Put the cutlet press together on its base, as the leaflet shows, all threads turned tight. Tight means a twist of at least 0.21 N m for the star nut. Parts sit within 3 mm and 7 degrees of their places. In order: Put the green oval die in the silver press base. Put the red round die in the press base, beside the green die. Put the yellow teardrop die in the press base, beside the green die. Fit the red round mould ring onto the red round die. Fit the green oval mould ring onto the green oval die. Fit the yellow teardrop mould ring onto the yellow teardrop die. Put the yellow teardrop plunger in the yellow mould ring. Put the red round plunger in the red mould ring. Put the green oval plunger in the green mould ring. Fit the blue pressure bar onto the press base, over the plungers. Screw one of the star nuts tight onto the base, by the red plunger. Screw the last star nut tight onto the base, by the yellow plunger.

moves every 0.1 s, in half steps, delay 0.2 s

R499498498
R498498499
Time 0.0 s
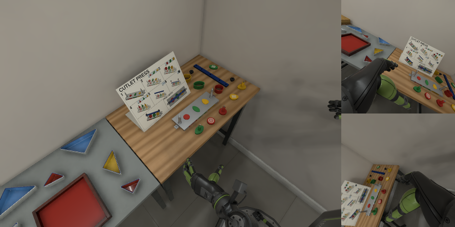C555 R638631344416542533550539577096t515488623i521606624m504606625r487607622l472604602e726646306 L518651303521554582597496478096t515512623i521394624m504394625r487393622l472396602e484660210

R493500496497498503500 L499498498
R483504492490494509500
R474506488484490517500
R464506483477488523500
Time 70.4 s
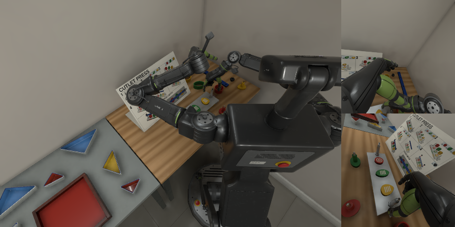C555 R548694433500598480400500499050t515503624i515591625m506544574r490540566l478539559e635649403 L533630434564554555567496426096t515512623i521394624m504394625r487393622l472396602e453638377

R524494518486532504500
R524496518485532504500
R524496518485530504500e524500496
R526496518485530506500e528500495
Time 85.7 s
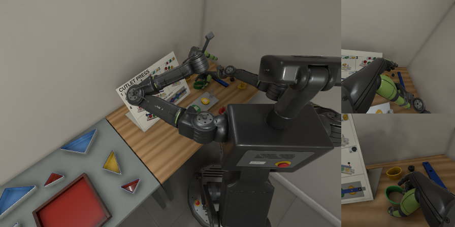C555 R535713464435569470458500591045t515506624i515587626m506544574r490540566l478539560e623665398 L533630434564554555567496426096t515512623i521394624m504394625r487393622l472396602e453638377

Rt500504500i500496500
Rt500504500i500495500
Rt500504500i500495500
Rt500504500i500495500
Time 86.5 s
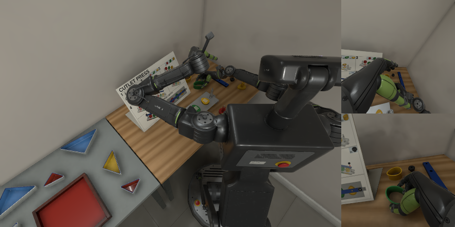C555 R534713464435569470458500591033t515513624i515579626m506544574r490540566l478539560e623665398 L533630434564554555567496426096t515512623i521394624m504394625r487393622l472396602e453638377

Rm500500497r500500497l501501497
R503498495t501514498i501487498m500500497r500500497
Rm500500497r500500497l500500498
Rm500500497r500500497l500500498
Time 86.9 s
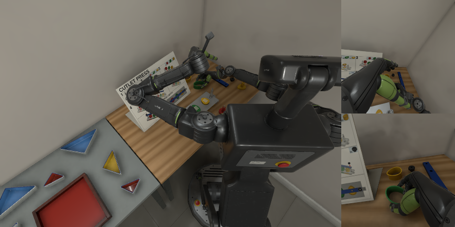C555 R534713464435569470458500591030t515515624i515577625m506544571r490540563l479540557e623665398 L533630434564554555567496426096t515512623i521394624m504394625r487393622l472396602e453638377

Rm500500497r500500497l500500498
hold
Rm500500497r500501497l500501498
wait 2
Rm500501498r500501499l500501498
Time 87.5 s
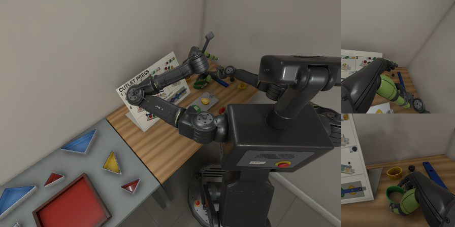C555 R535713464435569470458500591030t515515624i515577625m506544566r490540559l479540554e623665398 L533630434564554555567496426096t515512623i521394624m504394625r487393622l472396602e453638377

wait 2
R502470493r499501499
R501446487500504500500
R500434477500510500500e549448520
R496438464500514500500e555424518
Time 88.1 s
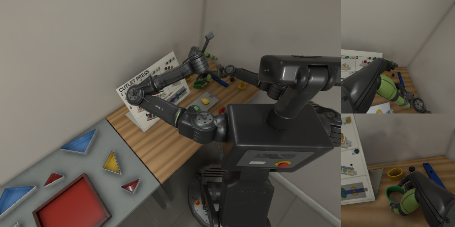C555 R534709464435569470458500591031t515515624i515577625m506545563r490542556l478542551e624664399 L533630434564554555567495426096t515512623i521394624m504394625r487393622l472396602e453638377

R496444455498518501500
R497460457498518501500e524412512
R497476459496514501500e516444504
R495482458496514501500e513476501
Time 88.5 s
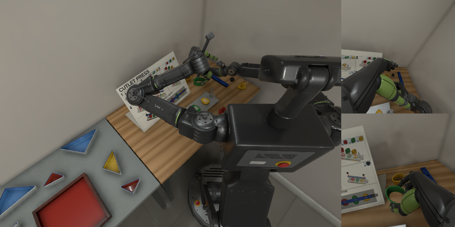C555 R533697458432570479469499595031t515515624i515577625m506545563r490542556l478542551e635648403 L533630434564554555567496426096t515512623i521394624m504394625r487393622l472396602e453638377

R496480462498516501500
R496476454498520501500
R493478438500528500500
R489480430500534500500
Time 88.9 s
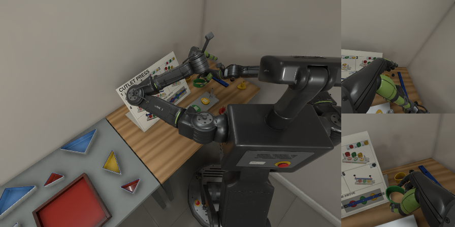C555 R532693450430570486481500598031t515515624i515577625m506545563r490542556l478542551e639642403 L533630434564554555567495426096t515512623i521394624m504394625r487393622l472396602e453638377

R487484429501536502500e480540495
R486494427501536502500e464532497
R486502425500536500500
R488510427500536500500
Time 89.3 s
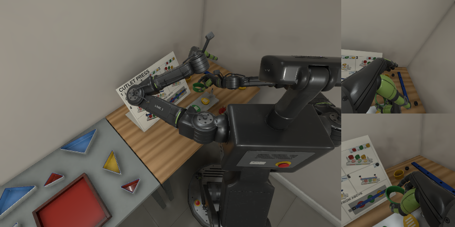C555 R529689436428569505506500600031t515515624i515577625m506545563r490542556l478542551e640652402 L533630434564554555567496426096t515512623i521394624m504394625r487393622l472396602e453638377

R488516427500534500500
R486530427499534498500e426572472
R484544428499534498500e420602449
R489548443500528500500e439598442
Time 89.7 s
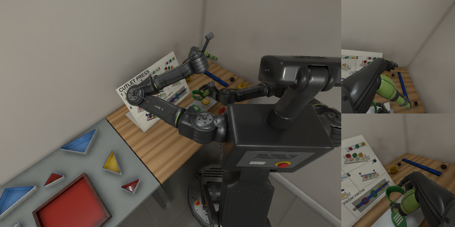C555 R527691421432569524533500595031t515515624i515577625m506545563r490542556l478542551e628661400 L533630434564554555567496426096t515512623i521394624m504394625r487393622l472396602e453638377

R495546466500516500500e466572451
R500532485500508500500t500513498r500501500e487542468
R500514494
R501502498
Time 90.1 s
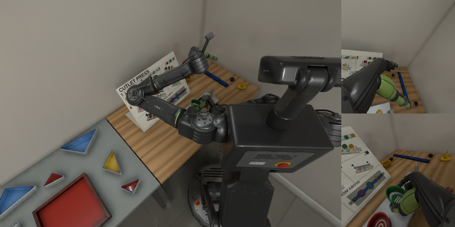C555 R524700412437569535548500588031t515515624i515577625m506545563r490542556l478542551e616680390 L533630434564554555567496426096t515512623i521394624m504394625r487393622l472396602e454638377

hold
hold
R502498499500502500500
R502502501500504500500e495512491
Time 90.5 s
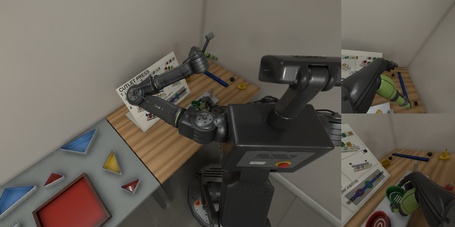C555 R525703411437569536549500587031t514515624i515577625m506545563r490543556l478542551e616682388 L533630434564554555567496426096t515512623i521394624m504394625r487393622l472396602e454638377

R505506503500504500500e496518486
R504508501e499516488
R502508499e499512490
R501510498e499512490
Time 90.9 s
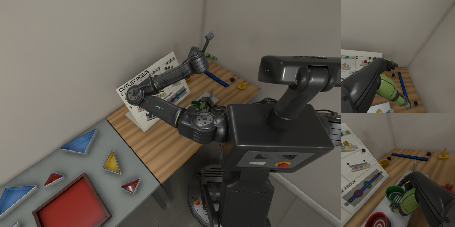C555 R525704412438570537551500586031t514515624i515577625m506545563r490543556l478542551e615684386 L533630434564554555567496426096t515512623i521394624m504394625r487393622l472396602e454638377

R501510498e500510492
R501508498e500508492
R501508498e500510492
R503510497e502510491
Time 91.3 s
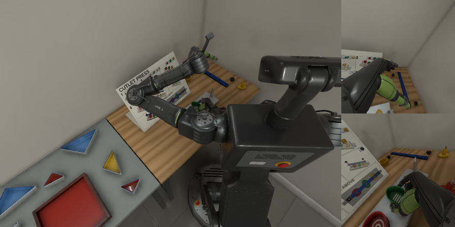C555 R525706412438569537551500586031t514515624i515577625m506545563r490543556l478542551e615687384 L533630434564554555567496426096t515512623i521394624m504394625r487393622l472396602e454638377

R504506499
hold
hold
hold
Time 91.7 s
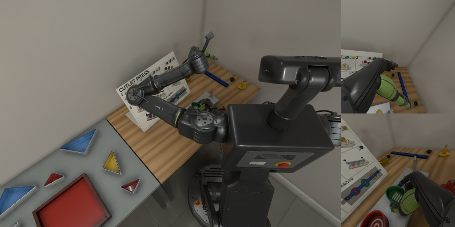C555 R525708412438569537551500586031t514515624i515577625m506545563r490543556l478542551e616688383 L533630434564554555567496426096t515512623i521394624m504394625r487393622l472396602e454638377

Lm500502500
Li498500500m500519499r500511501l500502501
Li496500500m500544485r500542494l502524507
Li495500500m501555462r502564467l506554496
Lm502542456r503552448l507562468
Li498500500m502519468r502525456l504538454
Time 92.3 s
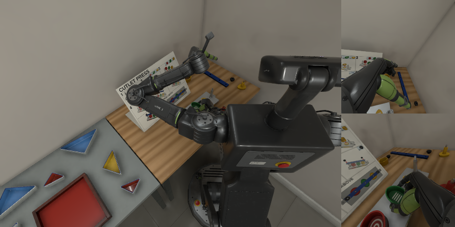C555 R525708412438569537551500586031t514515624i515577625m506545563r490543556l478542551e616688383 L533630434564554555567496426087t515512623i518395624m504427618r487421620l473410608e453638377

Ll502512462
Lm501501494r500500495l500500484
Ri501488499 Lt500499500i500501500m500500495r500499495l501500494
Rt500506500i500494500 L500494506497500505500t500489501i500511501
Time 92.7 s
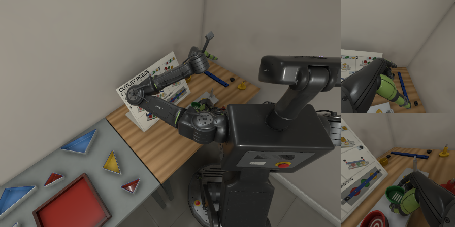C555 R525708412438569537551500586031t514515624i515577625m506545563r490543556l478542551e616688383 L533630434564554555567496426072t515512623i516395624m506457578r490461571l478461563e454638377

Rt500499500i500501500 L496486522491502511500t500486501i500512501
Rt500497500i500502500 L490484538484504517500t500492501i500508501
R501500498t500496500i500504500 L485490550481504522500t500494500i500505500
R501482498t500492500i500509500m500499503r500499502l500499502 L482498557478504527500t500494501i500508501r500500499
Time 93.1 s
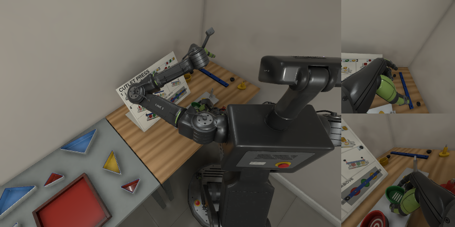C555 R525708412438569537551500586032t514514624i515578625m506545563r490543556l478542551e616688383 L532629436562558553567496426058t515503624i516404625m506457574r490460567l479461559e455637379

R501458498i500508500m500499507r500497504l501498503 L483502559479506529500t500498500i500502500
R513434501501502502500t501496500i500505500m500498507r500498506l501498506 L484510556479506529500
R528416503m500500506r500499504l500500504e504472524 L482518557480504526500t500501500
R546414508502502501500m500500505l500500503e521454540 L485528558480504526500
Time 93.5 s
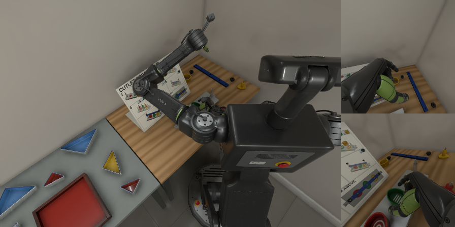C555 R525703412438569537551500586043t514507624i515587625m506544568r490541559l478540553e615688383 L527630450549578538564497424048t515497625i516411626m506457574r490460566l479461559e460633386

R562424514502504501500r500500502l500500502e540440549 L485538558481504528500
R575438517501504502500r500500502e556452539 L485550558481504530500
R584448519501504502500r500500502e566474521 L485560558481504528500
R590458519502506501500r500500502l501500501e575486509 L485572552482504526500
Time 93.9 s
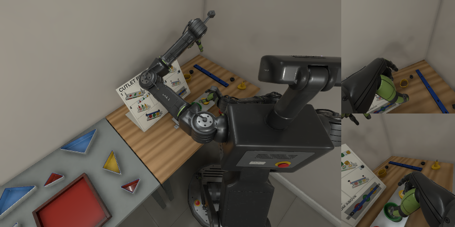C555 R536686415438568539553500585044t515506624i515587625m506543574r490541563l478540557e620679391 L523638462533592523562497422050t515497625i516409625m506457574r490460566l479461559e467631392

R591466521502506501500r500500502e581488501 L485580545486502525500
R593474522502506501500e587490493 L488588541487502522500
R593480522502506501500l500499501e594496487 L491592536490502517500
R595486522501504502500e598494478 L493592529492502515500
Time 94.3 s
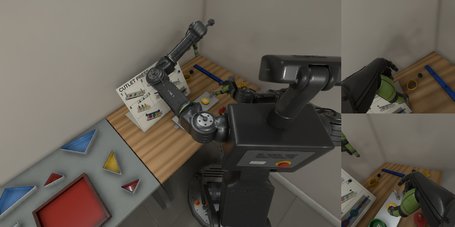C555 R555677420439567542557500582044t515506624i515587625m506543574r490540565l479540559e637674394 L518655474515598510560499420050t515497625i516409625m506457574r490460566l479461559e474633398

R595492522501506504500e601492468 L496594522493502512500
R595496522503506503500e602490458 L496594516494502510500
R595500522502506501500e600486450 L495596512496502507500
R582504519 L496598509498500507500
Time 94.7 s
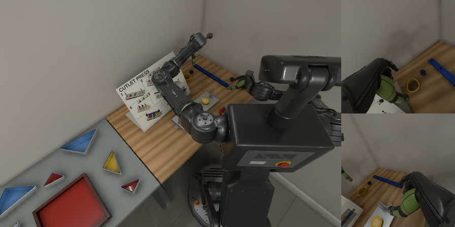C555 R574675425439566545560500580044t515506624i515587625m506543574r490540566l478539560e658672389 L517673480505600503559499419050t515497625i516409625m506457574r490460566l479461559e479640400

R558510513501504502500 L500598506499500504500
R533510506 L499584502
R513502501 L498560501e508522500
L499532498
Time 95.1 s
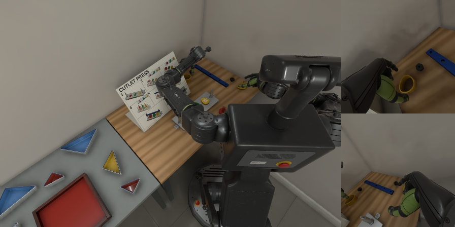C555 R592677430440564548562501578044t515506624i515587625m506543574r490540566l478539560e675670378 L516698482500600500558500419050t515497625i516409625m506457574r490460566l479461559e482649401

L499510498
L499500498501500502500
hold
hold
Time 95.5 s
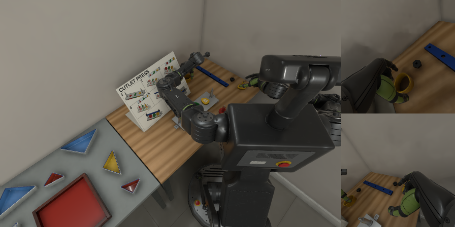C555 R593677430440564548563500578044t515506624i515587625m506543574r490540566l478539560e677670377 L515705483501600500559500419050t515497625i516409625m506457574r490460566l479461559e482652400

L501496498
R499498498
R498498499 L503494495
hold
hold
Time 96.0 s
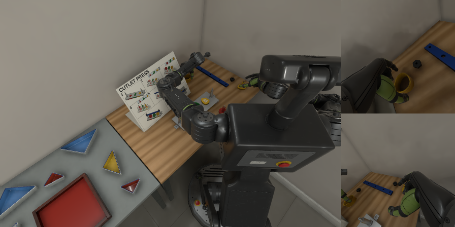C555 R593677430440564548563500578044t515506624i515587625m506543574r490540566l478539560e677670377 L516704482500600500558500419050t515497625i516409625m506457574r490460566l479461559e483652401

L499496498
hold
L499498498
L496506501
L492516502500498500500
L494522502
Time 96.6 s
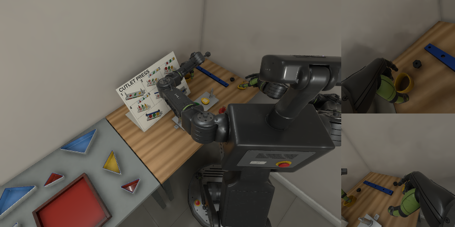C555 R592677430440564548563500578044t515506624i515587625m506543574r490540566l478539560e677670377 L516704482500600500559500419050t515497625i516409625m506457574r490460566l479461559e482652401

L498522499
L499516498
L501508498
L501502498
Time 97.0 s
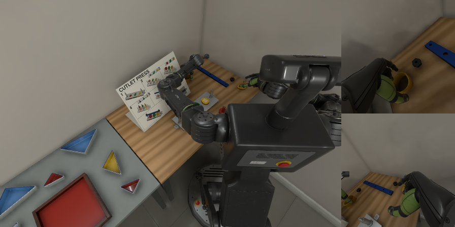C555 R592677430440564548563500578044t515506624i515587625m506543574r490540566l478539560e677670377 L514709483500600500559500419050t515497625i516409625m506457574r490460566l479461559e483654400

hold
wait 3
L499498496
hold
L499498498
